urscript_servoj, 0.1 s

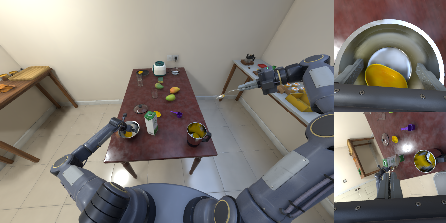R joints 21 28 0 50 33 95 3, 560 -316 1265, 28 74 -61, -24 -57 -79, 2. L joints 69 89 79 86 68 -62 12, 567 379 785, 40 -7 -91, -16 -99 0, 106. Torso joints 568. Base. Head 6 46. Camera 54 8 1583, 69 7 -72, 10 -100 0
servoj([0.3677, 0.4937, 0.0083, 0.8673, 0.5821, 1.6527, 0.0551]) # right
rq_move(250) # right
servoj([1.1965, 1.5542, 1.3747, 1.5000, 1.1834, -1.0782, 0.2086]) # left
rq_move(8) # left
set_torso([0.568])
set_base([0.000, 0.000, 0.0000])
set_head([0.0982, 0.8006])

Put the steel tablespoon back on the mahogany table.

rq_move(254) # right
servoj([1.1964, 1.5542, 1.3743, 1.5003, 1.1825, -1.0782, 0.2093]) # left
rq_move(6) # left
set_head([0.0956, 0.7998])
